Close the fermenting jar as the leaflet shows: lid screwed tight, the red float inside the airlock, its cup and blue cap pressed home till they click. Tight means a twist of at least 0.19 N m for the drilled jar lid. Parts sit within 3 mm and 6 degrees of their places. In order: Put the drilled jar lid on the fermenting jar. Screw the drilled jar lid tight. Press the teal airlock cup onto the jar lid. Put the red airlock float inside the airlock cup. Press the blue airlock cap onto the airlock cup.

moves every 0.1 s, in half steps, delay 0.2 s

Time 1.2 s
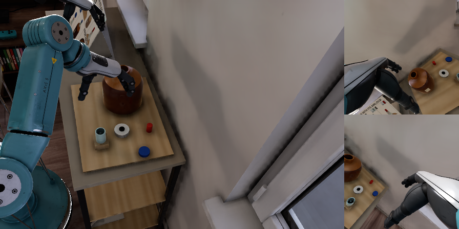C549 R478639381500600500594500535096t515488623i521606624m504606625e447622306 L449643452500600500406500465096t515512623i521394624m504394625e392604509

hold
R500502500
R500504500
R500510500e498516503 L500498500e504506501
R500514500e498524506 Le506508502
R500518500e498528506 Le507510500
R500520500e499528504 Le509512501
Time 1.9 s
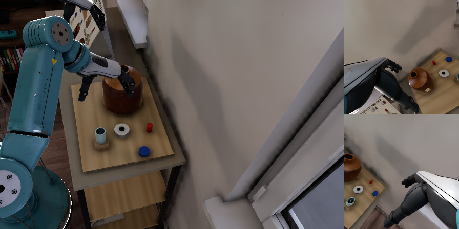C549 R478640381500600500594500535096t515488623i521606624m504606625e446623307 L449643453500600500406500465096t515512623i521394624m504394625e392604509

R500524500e499532504 Le509514501
R500528500e499536504 Le512516501
R500532500e499538504 Le513518502
R500536500e501542506 Le514520500
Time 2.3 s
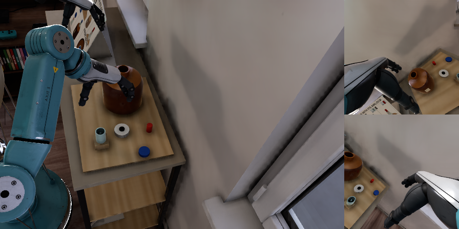C549 R478644381500600500594500535096t515488623i521606624m504606625e446630308 L448643452500600500406500465096t515512623i521394624m504394625e394607509

R500538500e501544506 Le516520501
R500540500e502546504 L500498500e517522500
R500542500e502548504 Le520522499
R500544500e501550506 Le520522499
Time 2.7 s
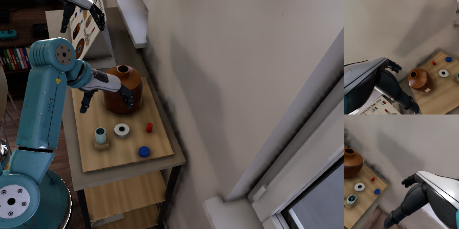C549 R478652381500600500594500535096t515488623i521606624m504606625e446639308 L448643452500600500406500465096t515512623i521394624m504394625e396611509

R500546500e499550504 Le520522499
R502546501e499550504 Le521522498
R500546500e499550504 Le521522498
R500546500e501550503 Le521520498
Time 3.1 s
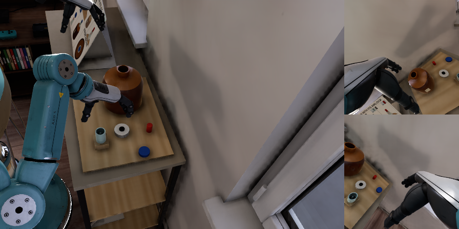C549 R478662381500600500594500535096t515488623i521606624m504606625e446649309 L448642452500600500406500465096t515512623i521394624m504394625e400616509

R500544500e502550504 Le521518498
R500542500e504550505 Le520510499
R500542500e504550505 Le518502503
R500540500e505548506 Le514498505
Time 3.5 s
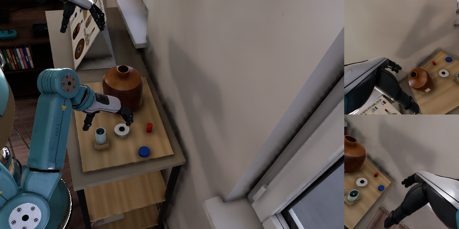C549 R478671381500600500594500535096t515488623i521606624m504606625e446660310 L448642452500600500406500465096t515512623i521394624m504394625e405621509

R500538500e507548507 Le514498505
R500534500e507546507 Le512498504
R500530500e504540508 Le510500502
R500526500e503534507 L500502500e506500502
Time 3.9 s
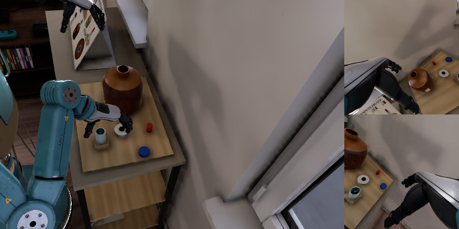C549 R478680381500600500594500535096t515488623i521606624m504606625e447671311 L448642452500600500406500465096t515512623i521394624m504394625e408621510

R500524500e501530506 L500502500e506500502
R500522500e499526504 Le504500501
R500518500e499522504 Le504500501
R500512500e499516504
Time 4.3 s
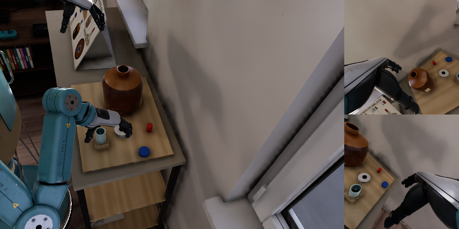C549 R478686381500600500594500535096t515488623i521606624m504606625e448679312 L448643453500600500406500465096t515512623i521394624m504394625e410621510

R500508500e498512503 L500502500
Re498506503
hold
R500500500
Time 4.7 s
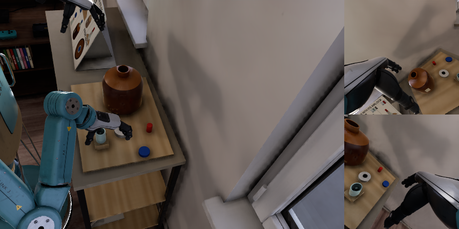C549 R478689381500600500594500535096t515488623i521606624m504606625e447682313 L448643453500600500406500465096t515512623i521394624m504394625e411621510

hold
hold
hold
Li501500500
Li502500500m501500500
Li502500500m502500500
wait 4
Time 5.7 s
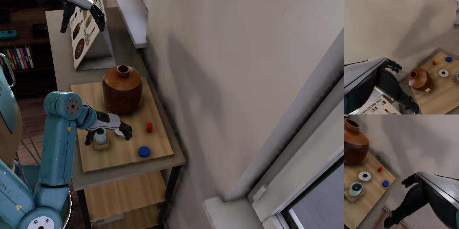C549 R478689381500600500594500535096t515488623i521606624m504606625e447683313 L448643453500600500406500465096t515512623i523394624m506394625e411621510

hold
R505504496 L504508498t500499500i501503501m500501500e497494501
R513508492 L507518493t500493502i500506502m500504501e497490501
R532520478 L517542485500502500500t500499501i500502501m500502500e497490501
R546530462 L529566476500504500500t500499500m500502500e501488498
R543536442 L537584472500508500500e508500491
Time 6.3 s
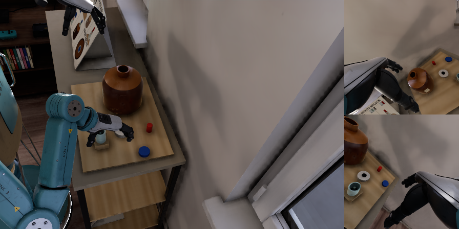C549 R480690380500600500594500535096t515488623i521606624m504606625e447682312 L450646451500600500406500465096t515509624i524398626m506396626e411620511

R528534425 L540594467500514500500e518530488
R510526422 L542600468498518499500
R496518429 L542602468498520499500
R493508454 L542600468498522499500
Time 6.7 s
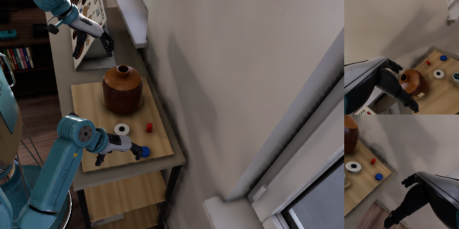C549 R487697366500600500594500535096t515488623i521606624m504606625e439678298 L458664445499600501404500472096t515509624i524397625m506397625e413621509

R497502476 L543600466498522499500
R500502490 L543600466499520497500
L543600466500516497500
L543600466500510500500
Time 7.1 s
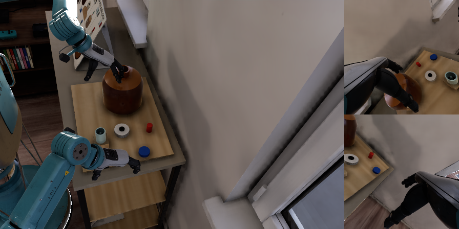C549 R486699358500600500594500535096t515488623i521606624m504606625e432673287 L467685438499600500401499487096t515509624i524397625m506397625e416635505

L543602466
L543602466
L541598465e515552450
L538586470e513544450
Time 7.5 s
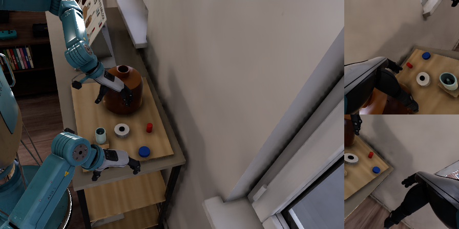C549 R486699357500600500594500535096t515488623i521606624m504606625e431672287 L476707431499600500400499493096t515509624i524397625m506397625e420647497

L533574474499500497500e508538457
L521550483
L510526490t501501500
L505508496
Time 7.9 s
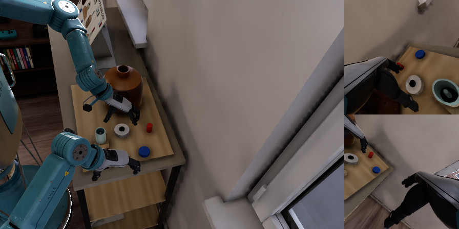C549 R486699357500600500594500535096t515488623i521606624m504606625e431672287 L483724425499600500400499493096t515509624i524397625m506397625e423657487

Lt500501500
Lt499500500
hold
hold
L500520500t500493501i500504500m500505500
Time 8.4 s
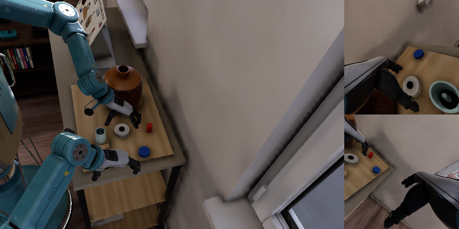C549 R486699357500600500594500535096t515488623i521606624m504606625e431672287 L484726425500600500400500493096t515510624i524397625m506397625e423659485

L499540497t500488501i500510500m500511500
L499540497t500487500m500512500
L500530500t500490500i500505499m500512500
L500518500t500491500i500507499m500512500
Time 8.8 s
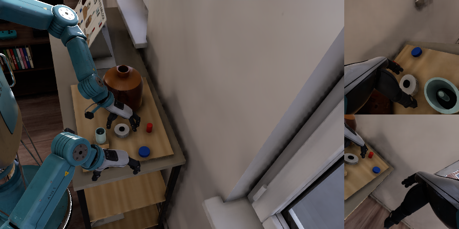C549 R486699357500600500594500535096t515488623i521606624m504606625e431672287 L484731424500600500400500493080t516501625i523406627m506404625e422661483

L500508500t500488500i500510500m500512500
Lt500489500i500510500m501512500
L500502500t500491500i501511500m501505500
Lt500496499i500501500m500503499
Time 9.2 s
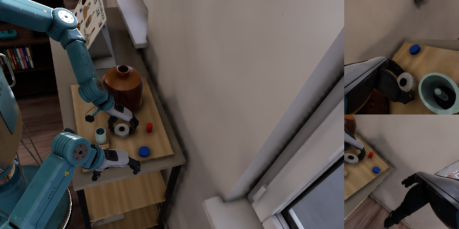C549 R486699357500600500594500535096t515488623i521606624m504606625e431672287 L484734424500600500400500493056t516488625i523415626m506419626e422663482

Lt501481497i499505499m499510497
L498496499t502467492i498512498m499516495
L500486500500498500500t502465491i499515498m500518495
L502466501500488500500t502462489i499519497m500522494e509482501
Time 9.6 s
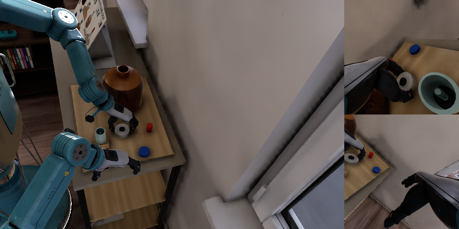C549 R486699357500600500594500535096t515488623i521606624m504606625e431672287 L484734424500600500400500493051t516486624i523419625m506420625e422663482

L502444501500472500500m500523494e515478493
L508420503500446500500e522478476
R500500500 L510408507500424500500t502463489m499522494e527478458
L511404515500410500500t502465490i498517497m499520494e532476444
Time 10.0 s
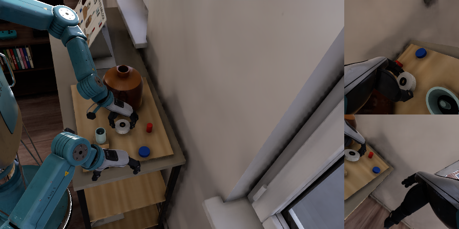C549 R486699357500600500594500535096t515488623i521606624m504606625e431672287 L484725425500600500402500478049t516485625i524420625m506421626e423661482

L510408521502402501500t501468492i499515498m500519495e532470437
L508414530502400501500t501471493i499514498m500517495e537444440
L507420536502400501500t501473493i499513498e538418449
L502426546502400501500t500474495i499512499m500516496e531408458
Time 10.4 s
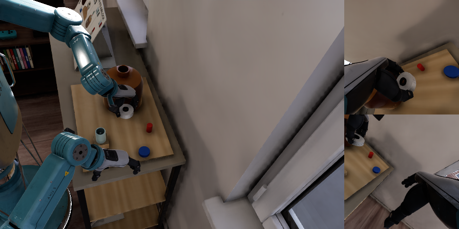C549 R486699357500600500594500535096t515488623i521606624m504606625e431672287 L486706428500600499437500423050t516485625i524420625m506421626e429655472

L500432553502400501500t500475495m500515496e521410466
L494438564502400501500t501472494m500516496e513412478
L490446571500400500500i499512498e508420489
L485456582500402500500t501470493i499513498m500517495e502436504
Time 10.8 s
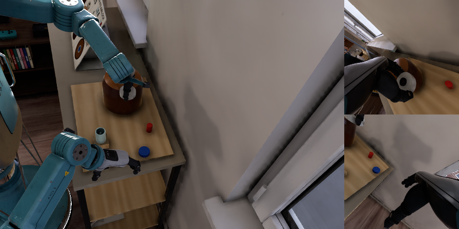C549 R486699357500600500594500535096t515488623i521606624m504606625e431672287 L487691438500600500505500400050t516486624i524420626m506421626e436638463

L480464588500404500500t501468493i499514498m500518495e495448518
L478474587500416500500t502468492e494466530
L478484577500434500500e493480539
L482494553499458502500e493492531
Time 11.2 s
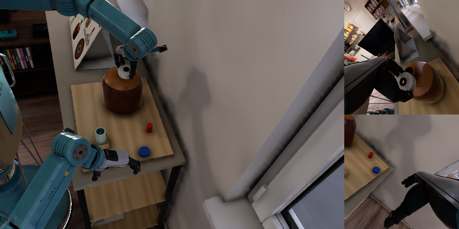C549 R486699358500600500594500535096t515488623i521606624m504606625e431672287 L483682456501600500569499428050t515486624i524420626m506421626e436624464

L489498529500480500500
L495500511502494501500
Lt502469493
hold
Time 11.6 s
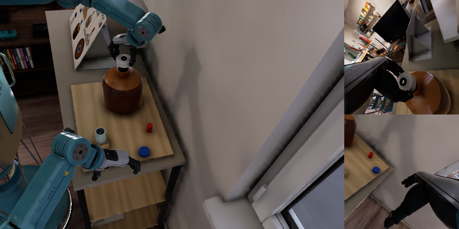C549 R486699358500600500594500535096t515488623i521606624m504606625e431672287 L480680465501600500586499449050t516486624i524420626m506421626e435621471

hold
Lt502470493i498513498m499517495
hold
Lt502471493i498512498
hold
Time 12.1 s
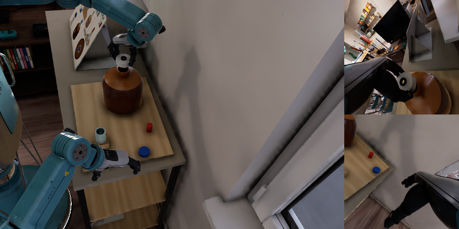C549 R486699358500600500594500535096t515488623i521606624m504606625e431672287 L480680466500600500586500449050t515486624i524420626m506421626e435621470

L500502500
L498514499t502469493i499514498
L498526496e501502496
L498530499
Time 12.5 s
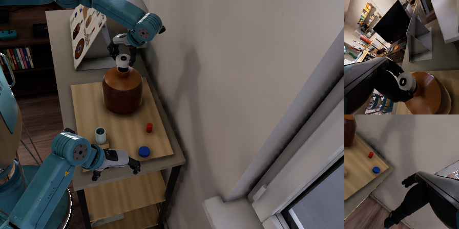C549 R486699358500600500594500535096t515488623i521606624m504606625e431672287 L480681466500600500586500449050t516486624i523420625m505422625e435621470

L501526498
L500524500
L500520500
L500516500
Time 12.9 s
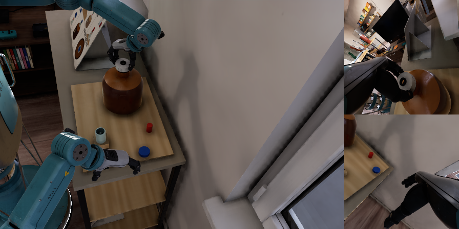C549 R486699357500600500594500535096t515488623i521606624m504606625e431672287 L480686465500600500586500449050t516486624i523420625m505422625e435623470

L500514500
L500510500
L500508500
hold
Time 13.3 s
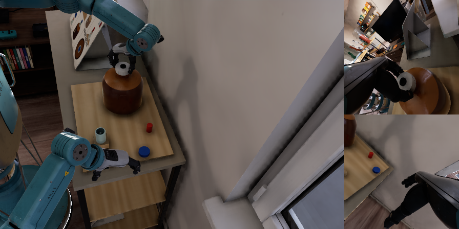C549 R486699357500600500594500535096t515488623i521606624m504606625e431672287 L480690465500600500586500449050t516486624i523420625m505422625e435625469

hold
L500506500500524500500e496502517
L499504502500552500500t501469492m501517495
L499506502500580500500e489468536
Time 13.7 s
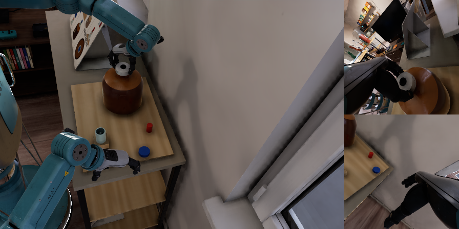C549 R486699357500600500594500535096t515488623i521606624m504606625e431672287 L480691465500600500586500449050t516486624i523420625m505422625e435626469

L501506503500600500500
L499506504499608502500t500468492m500518495
L501506503499610502500t501467492
L501506503500612500500e465474568
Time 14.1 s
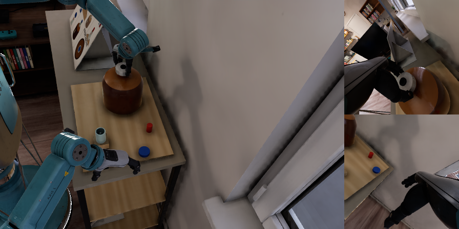C549 R486699357500600500594500535096t515488623i521606624m504606625e431672287 L479691465501600501548500412050t516486624i523420625m506422625e433620477

L501506503500612500500e459490576
L502506504499610502500
L502506504499610502500t502468492e446482574
L502506504500610500500
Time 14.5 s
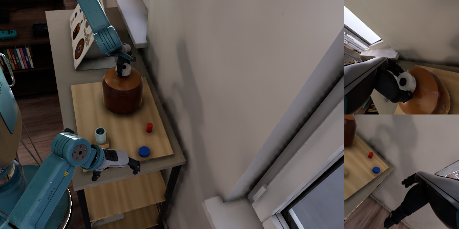C549 R486699357500600500594500535096t515488623i521606624m504606625e431672287 L480691466501600500469501405050t515486624i523421625m506422625e426614490

L503506502500610500500e438492569
L502506501500612500500
L502506501500608500500t502468493i499512498m500516496e449494545
L502506501499586502500
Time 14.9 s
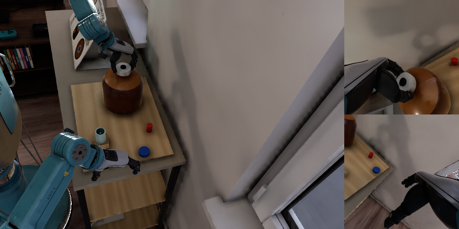C549 R486699357500600500594500535096t515488623i521606624m504606625e431672287 L480691466500600500410500456050t515487624i523421625m506422625e414611505

L502506501497564500500
L500506500498554499500
L502506501500552500500
L502506501500550500500e499512504
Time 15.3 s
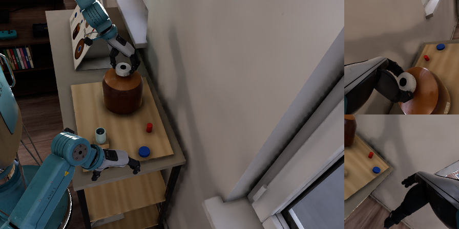C549 R486699357500600500594500535096t515488623i521606624m504606625e431673287 L480691466500600500402500519050t515487624i524421625m507422625e406609511

L503506499500550500500e494550520
L503506499500550500500e489576526
L503506500500550500500e495578518
L503506500500556500500e501582508
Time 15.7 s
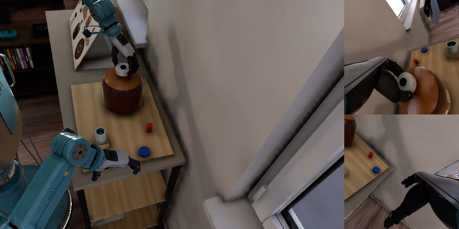C549 R486699357500600500594500535096t515488623i521606624m504606625e431672287 L480691466500600501415500553050t516487624i524421625m507422625e405612513

L503506500500576500500e518590491
L500506500499594502500
L500506500499604502500
L501506498500608500500
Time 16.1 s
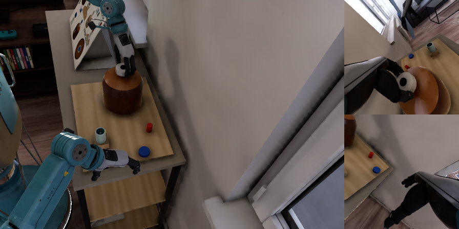C549 R486699357500600500594500535096t515488623i521606624m504606625e431673287 L480691466500600501446499584050t517487624i524421625m507423625e406629515

L501506498500610500500
L499508497500608500500e583498392
L499506497500592500500e568492396
L498506499502570501500
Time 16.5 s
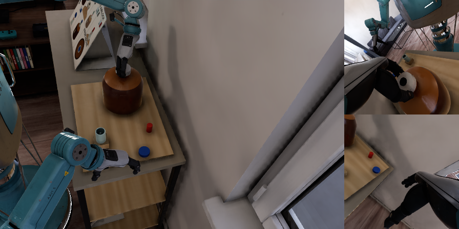C549 R486699357500600500594500535096t515488623i521606624m504606625e431672287 L480691465501600500521500598050t517486624i524421625m507422625e420636500

L500504500502538501500
L500504500502514501500
hold
hold
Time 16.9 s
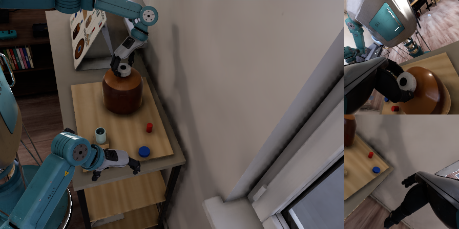C549 R486699357500600500594500535096t515488623i521606624m504606625e431672287 L480691465500600500565500576050t517486624i524421625m507422625e430635483

L500502500t500484498i499506499m500508498
L500500500t501500500i500501500m500501500
L498500499t500501500i500499500m500499500
L497500501500496500500t500501500i500498500m500499500
L497500501500476500500t500501500i500498500m500498500
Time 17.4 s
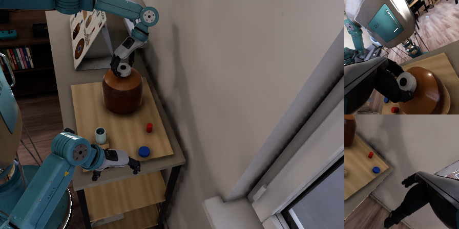C549 R486699357500600500594500535096t515488623i521606624m504606625e431672287 L480691465500600500566500575051t517487624i524420625m507422625e431634483

L499500502500450500500t500501500i500497500m500497500
L500500500498422499500t500507500i500492500m500492500e446496592
L500500500498402499500t499511500i500488500m500488500
L500498500497392501500t499508500i500492500
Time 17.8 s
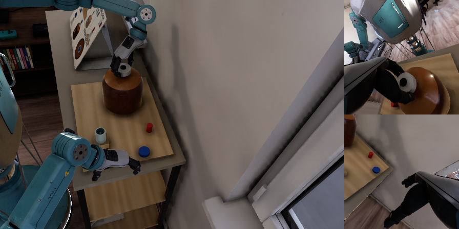C549 R486699357500600500594500535096t515488623i521606624m504606625e431672287 L480691465500600501552499585057t516490624i524418625m507419625e427635490

L502498501497392500500e421482582
L502498501498398499500
L502498501498404499500e448454544
L501498498498414499500t500499500
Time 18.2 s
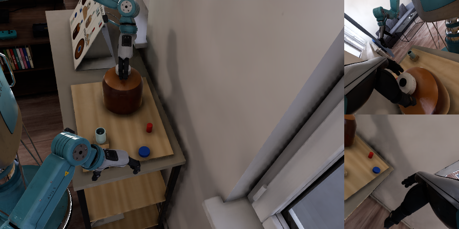C549 R486699358500600500594500535096t515488623i521606624m504606625e431672287 L480692465500600501480499598076t516499625i524408625m507408625e412632510

L500500500498428499500
L500500500498436499500e494444498
L500500500498438499500e498458496
L498500499498436499500e495502504
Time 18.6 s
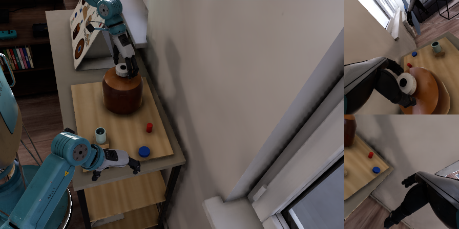C549 R486699357500600500594500535096t515488623i521606624m504606625e431672287 L480691465499600501426499567076t515499624i524408625m507408625e404622516

L499502502500432500500
L503498502500430500500
L503498499500416500500
L502500501501400498500
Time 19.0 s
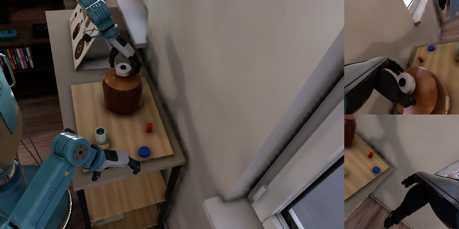C549 R486699358500600500594500535096t515488623i521606624m504606625e431673287 L480692465499600500403499526076t515499624i524408625m507408625e404619516

L502500501501392498500
L502500501500392500500e562512443
L499500502500392500500
L497500501502390501500e562514429
